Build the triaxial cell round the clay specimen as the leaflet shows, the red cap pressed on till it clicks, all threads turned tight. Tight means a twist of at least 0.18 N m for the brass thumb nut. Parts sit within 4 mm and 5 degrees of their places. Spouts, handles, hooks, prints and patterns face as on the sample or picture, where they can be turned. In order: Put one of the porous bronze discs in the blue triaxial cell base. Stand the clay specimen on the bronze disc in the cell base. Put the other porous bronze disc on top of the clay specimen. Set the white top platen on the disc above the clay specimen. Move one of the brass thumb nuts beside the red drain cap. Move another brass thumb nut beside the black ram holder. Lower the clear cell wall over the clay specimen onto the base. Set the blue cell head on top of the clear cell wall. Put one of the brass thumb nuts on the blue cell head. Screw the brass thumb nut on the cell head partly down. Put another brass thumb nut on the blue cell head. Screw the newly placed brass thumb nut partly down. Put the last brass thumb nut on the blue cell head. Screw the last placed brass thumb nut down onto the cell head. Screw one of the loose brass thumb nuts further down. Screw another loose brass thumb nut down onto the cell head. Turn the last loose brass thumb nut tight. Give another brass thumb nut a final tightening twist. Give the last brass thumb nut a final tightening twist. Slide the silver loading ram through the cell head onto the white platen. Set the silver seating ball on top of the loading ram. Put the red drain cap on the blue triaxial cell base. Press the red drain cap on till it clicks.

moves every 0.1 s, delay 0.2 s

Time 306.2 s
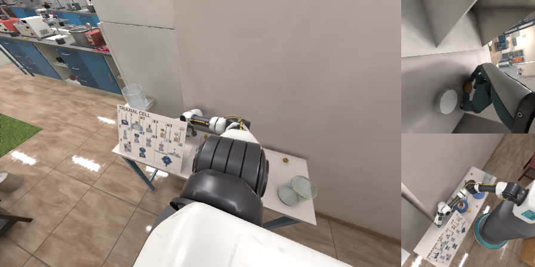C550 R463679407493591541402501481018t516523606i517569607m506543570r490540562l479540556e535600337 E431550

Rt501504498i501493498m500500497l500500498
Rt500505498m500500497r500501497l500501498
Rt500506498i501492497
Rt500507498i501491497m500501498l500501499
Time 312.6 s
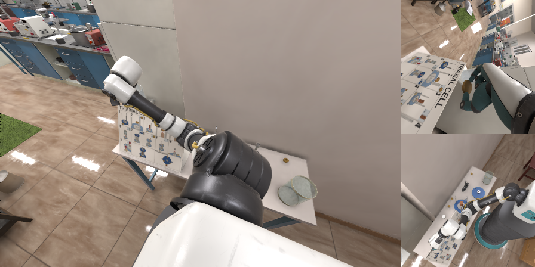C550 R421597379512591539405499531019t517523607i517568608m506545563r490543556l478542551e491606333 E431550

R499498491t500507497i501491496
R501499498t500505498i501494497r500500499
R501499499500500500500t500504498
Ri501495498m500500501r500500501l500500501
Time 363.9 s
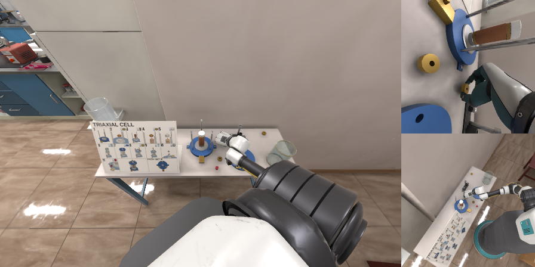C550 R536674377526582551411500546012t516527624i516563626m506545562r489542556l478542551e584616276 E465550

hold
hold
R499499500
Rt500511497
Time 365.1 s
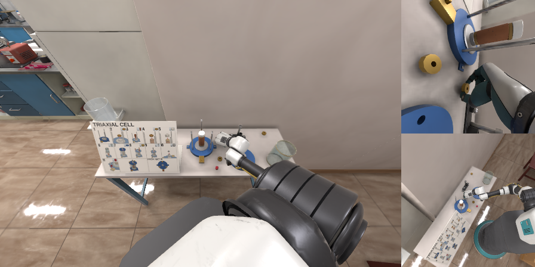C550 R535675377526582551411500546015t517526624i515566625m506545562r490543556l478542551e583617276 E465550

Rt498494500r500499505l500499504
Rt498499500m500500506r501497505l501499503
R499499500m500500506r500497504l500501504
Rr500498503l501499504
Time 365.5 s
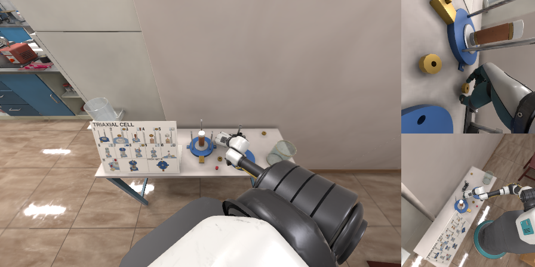C550 R536675377526582551411500546023t516520624i515572625m506544568r490542560l478540554e583617276 E465550

Rr500500502l500499504
Rm500500502r500500502
Rl500500501
R499496499r500501501
R500483497500502501500r500501501
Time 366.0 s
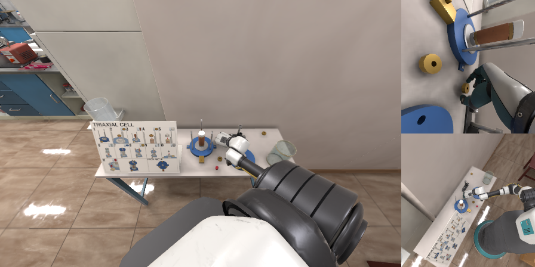C550 R536675377526582551411500546022t515521624i515572625m506544574r490540565l478539559e583617276 E465550

R501470494500504503500
R501465488501509506500
R502471482501513509500
R502478478502516512500
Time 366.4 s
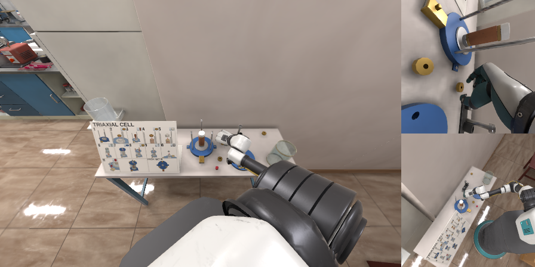C550 R536668376525583550413497549022t515521624i515572625m506544574r490540566l478539559e587613276 E465550

R501484477502517512500
R501489477502517513500
R501491478502517513500
R502493479502517512500
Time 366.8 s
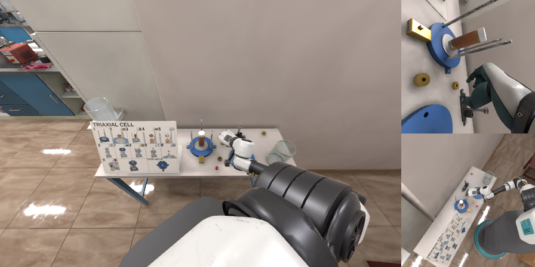C550 R537660368523585547426484566022t515521624i515572625m506544574r490540566l478539559e596605274 E465550

R501492480502517512500
R501493480501517512500
R501492480501517512500
R502493480502517512500
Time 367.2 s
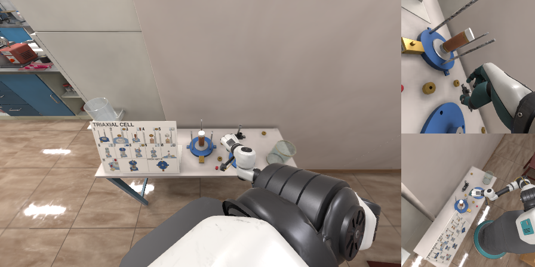C550 R538658359519588544446471579022t515521624i515572625m506544574r490540566l478539559e599603267 E465550

R502492479502517512500
R501493480502516512500
R501493480501516512500
R501493480501517512500
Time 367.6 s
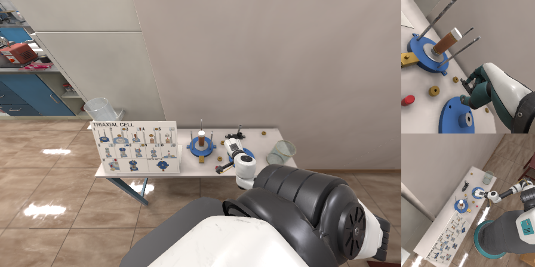C550 R539655351514589543471463588022t515521624i515572625m506544574r490540566l478539559e598604259 E465550

R502493479501517512500
R501492479502517512500
R501492479502516512500
R501492479502517512500
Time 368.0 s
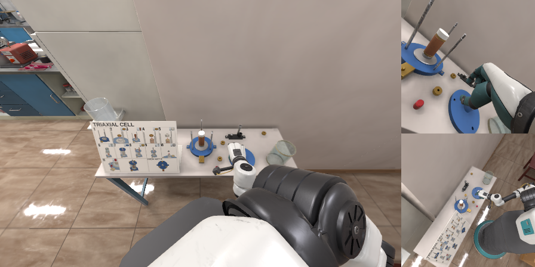C550 R540653344508590542497458591022t515521624i515572625m506544574r490540566l478539559e594607248 E465550

R502492480502517511500
R502492483501517512500
R502491487501516512500
R502491491502516512500
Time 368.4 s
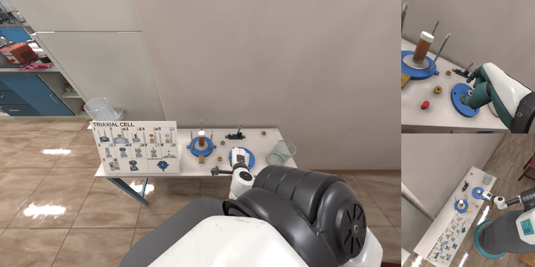C550 R541650336504590543524457587022t515521624i515572625m506544574r490540566l478539559e587610235 E465550

R502490494502516511500
R502490499501517512500
R502488503501517512500
R502488508502517512500
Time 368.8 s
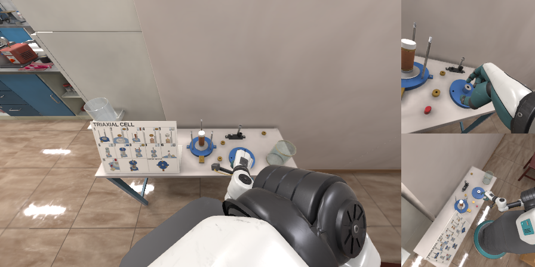C550 R542647332498589545548461579022t515521624i515572625m506544574r490540566l478539559e580612228 E465550

R502488511502516512500
R503487515502517512500
R503487517501517512500
R503487518501517511500
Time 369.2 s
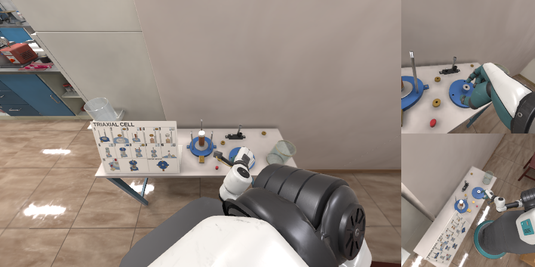C550 R543643336493588548570470565022t515521624i515572625m506544574r490540566l478539559e576617231 E465550

R502487518501516511500
R502487518502517512500
R502487519502517512500
R503487518502516511500
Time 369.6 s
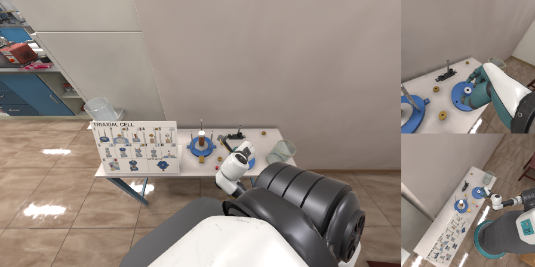C550 R545638342491586551587482547022t515521624i515572625m506544574r490540566l478539559e576621244 E465550

R502488517501515510500
R502489515501513509500
R501491513501511508500
hold
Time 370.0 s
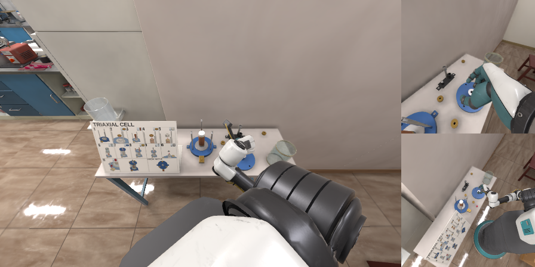C550 R546634349489583555596495527022t515521624i515572625m506544574r490540566l478539559e578622259 E465550

R499497503500503502500
hold
hold
hold
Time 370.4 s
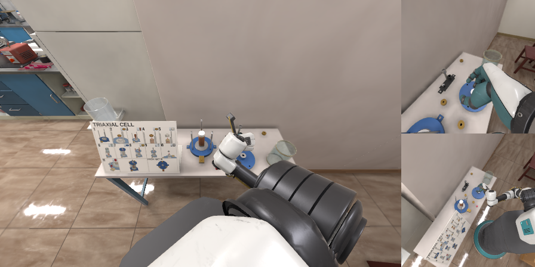C550 R547632352489582556598501519022t515521624i515572625m506544574r490540566l478539559e579621266 E465550

hold
hold
R497500500
hold
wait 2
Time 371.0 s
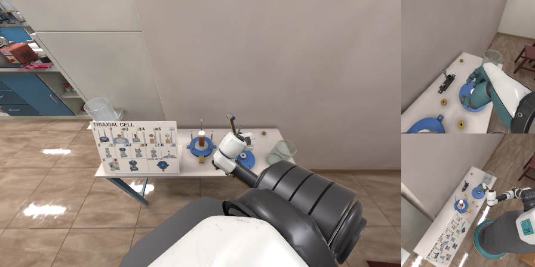C550 R547632352489582556598501519022t515521624i515572625m506544574r490540566l478539559e579621266 E465550

hold
B498499501
B495496503
R498499499 B491493505
B488491508
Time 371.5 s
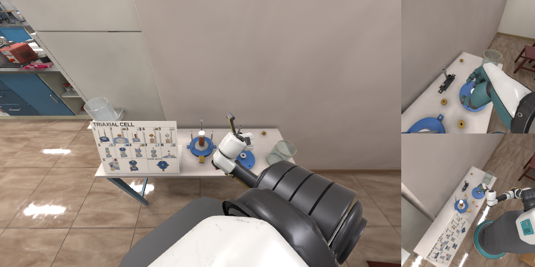C550 R547632352489582556598500519022t515521624i515572625m506544574r490540566l478539559e579621266 E465550

B484489510
B481486512
B477483514
B475481516
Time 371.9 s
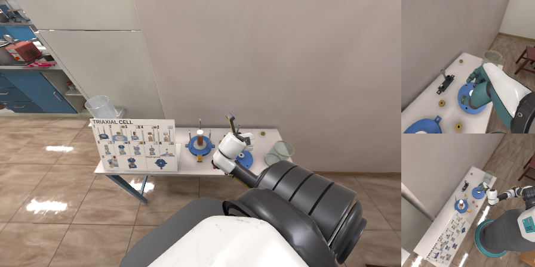C550 R547632352489582556598500519022t515521624i515572625m506544574r490540566l478539559e578622266 E465550

B472479518
B469477520
B467475521
R499498499 B465474522
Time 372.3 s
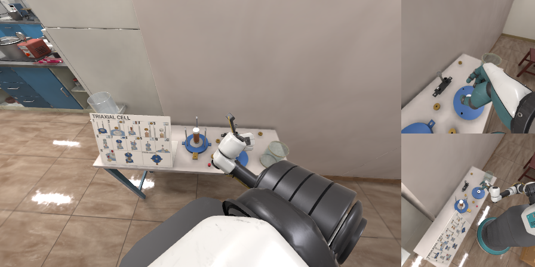C550 R547632352489582556598500519022t515521624i515572625m506544574r490540566l478539559e577622266 E465550

B463472524
B461471525
B460470526
B459469526
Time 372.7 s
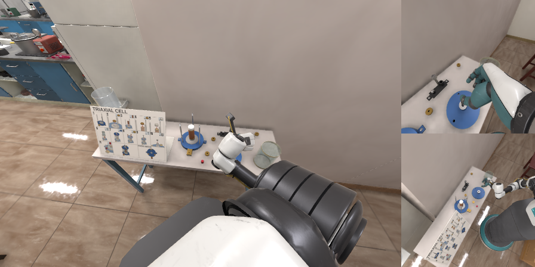C550 R547632352489582556598500519022t515521624i515572625m506544574r490540566l478539559e577622266 E465550

B459469526
B458469526
B458469527
B458468527
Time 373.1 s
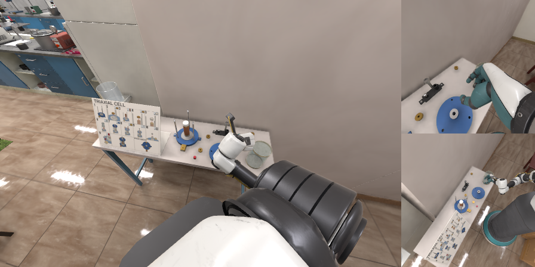C550 R547632352489582556598501519022t515521624i515572625m506544574r490540566l478539559e576622266 E465550

B460469526
B461470525
B462471524
B463472523
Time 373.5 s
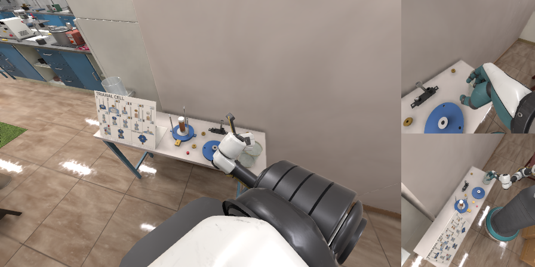C550 R547632352488582556598501519022t515521624i515572625m506544574r490540566l478539559e576622266 E465550

B465474522
B468476521
B471478519
B473480517
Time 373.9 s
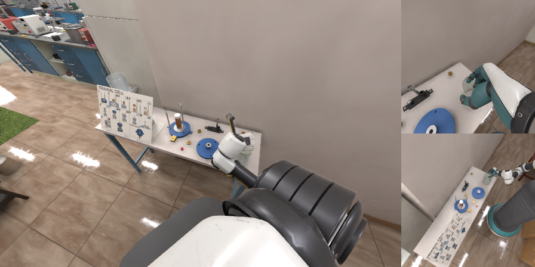C550 R546632352489582556598501519022t515521624i515572625m506544574r490540566l478539559e576622266 E465550

B475482516
B478484514
B482487512
B485489509
